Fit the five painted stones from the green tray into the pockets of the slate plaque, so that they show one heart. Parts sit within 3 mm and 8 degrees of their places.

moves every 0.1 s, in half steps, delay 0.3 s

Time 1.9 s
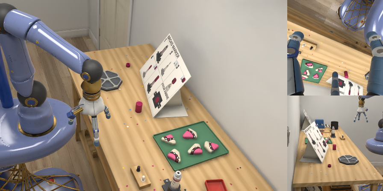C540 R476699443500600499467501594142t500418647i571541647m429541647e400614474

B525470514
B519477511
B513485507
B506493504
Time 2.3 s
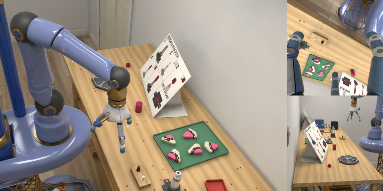C540 R497699437500600499461501592142t500418647i571541647m429541647e420614463

hold
hold
hold
hold
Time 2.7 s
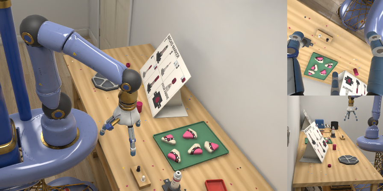C540 R504699435500600499460501591142t500418647i571541647m429541647e429614459

hold
R511508506500504500500t500502500i499499500m501499500
R524518511500510500500t500507500i494497500m506497500
R548536521500520500500t500512500i490494500m510494500
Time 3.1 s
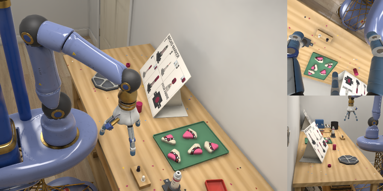C540 R503699435500600499460501591142t500418647i571541647m429541647e428614459

R565552531500526500500t500511500i490495500m510495500
R584564538500532500500t500508499i491495499m509495499
R591570542498534499500t500506500i491495500m509495500
R596574545499534497500t500505500i491494500m509494500
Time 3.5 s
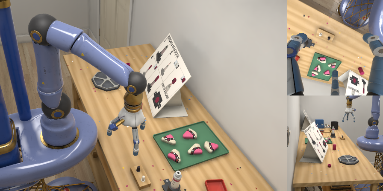C540 R510705439500600499469501595128t500428647i563536647m437536647e435614461

R596576545499534497500t500506500i490494500m510494500
R597576543499534497500t500507500i490494500m510494500
R597576543499534497500t500508500i490494500m510494500
R594574544500534496500t500508500i490494500m510494500
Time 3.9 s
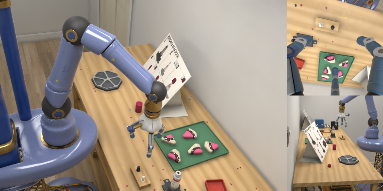C540 R529720448499600499492501600106t500436647i552530647m448530647e458617469

R596574545500534496500t500508500i490495500m510495500
R591570542502532496500t500508500i495498500m504498500
R579562538501528498500t500508500i496498500m504498500e570568531
R558544527499522497500t500511500
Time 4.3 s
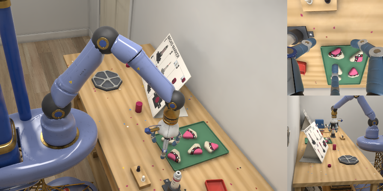C540 R548736457499600499516501599081t500446647i540522647m461523647e481627477

R536526517499514497500t500508499i487492497m513492497
R516512509t500501500i499499500m501499500
R505504503t500503500i499499500m502499500
R502500501501500498500t500501500i505503501m495503501
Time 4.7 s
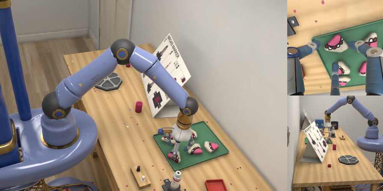C540 R563747464499600499534501594065t500458647i534520647m466520647e496641484

Rt500502500
hold
hold
R496512503
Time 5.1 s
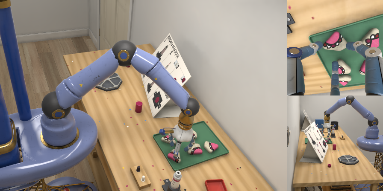C540 R564748465499600500536500593060t500460646i532519646m468518646e497643484

R494526503
R494536503
R496536503
R499528502
R500518500
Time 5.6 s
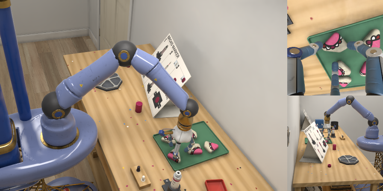C540 R564751465499600500536500593062t500461646i533519647m466519647e498643484

R500508500
hold
R500500500
hold
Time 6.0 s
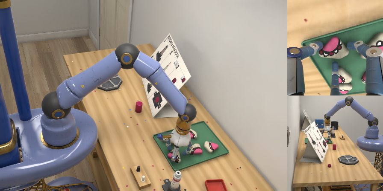C540 R563757466499600500536500593062t500461646i533519647m466519647e500646484

Rt500503500i498499500m502499500
R500502500t500505500i496498500m504498500
R500504500
Rt500505500i496497500m504498500
Rt500499500i496497500m504498500
Rt500499500i501500500m504498500
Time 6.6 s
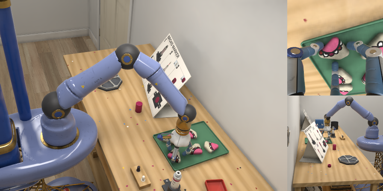C540 R563757466500600500536500593058t500463646i532519647m468519647e500646484

Ri501501500m504497500
Rm504497500
Rm504497500
Rt500502499i497498499m502499499
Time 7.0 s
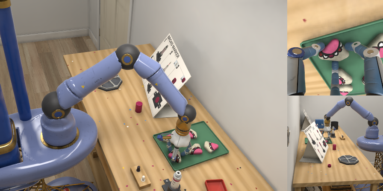C540 R563758466500600500536500593051t500464647i529516647m473516647e500646484

R498500499t500507498i491495497m507496497
Rt500511497i487492496m512493495
Rt500511497i486492495m513492494
hold
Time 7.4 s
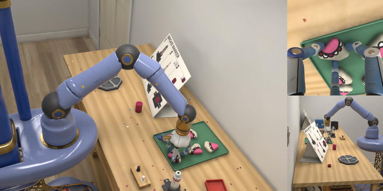C540 R563758466500600500536500593049t500464646i530517647m476514647e500646484

hold
R500484500
R500466500
R499436502501502498500
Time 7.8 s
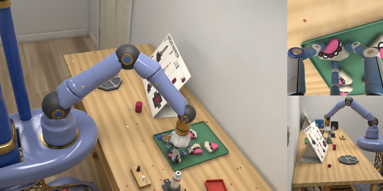C540 R563758465500600500536500593046t500466646i528516646m477513646e500646484

R495416509
R477416538502504501500e451456519
R458432568501506503500
R444454595499508502500
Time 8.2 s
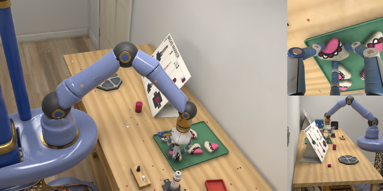C540 R563751466500600500536500593046t500466646i528516646m477513646e497643484

R437468607500508500500
R434478614500508500500
R432484618502508501500
R432490618501508503500e443482538
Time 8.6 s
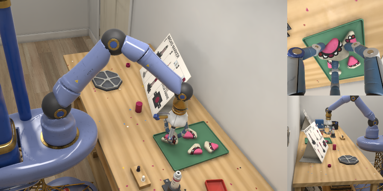C540 R556737478500600500540500592046t500466646i528516646m477513646e485633489

R432494618501510503500e446488537
R431496619501510503500i487494496m512493495e450492534
R431496615502508501500e454494530
R431498615500508500500
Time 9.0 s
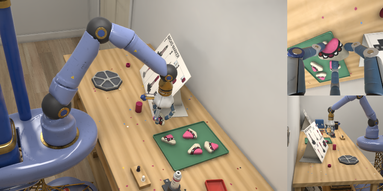C540 R542733501501600500545499589046t500466646i528516646m477513646e472627496

R432500618500508500500
R432502618502508501500
R433504616502508501500
R434506614502508501500
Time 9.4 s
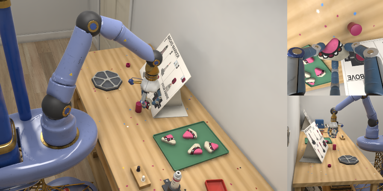C540 R528732526500600500551500586046t500466646i527516646m476513646e462626503

R434508617502508501500e468524551
R433512616502508501500
R433514616500508500500
R435518612501508498500
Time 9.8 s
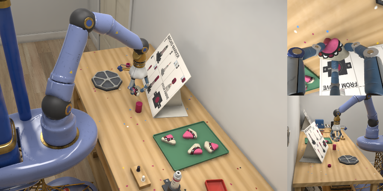C540 R513734550500600500556500583046t500466646i527516646m476513646e455628511

R435524612503508499500
R439530604503508499500
R448534592502508501500
R463530564e484542539
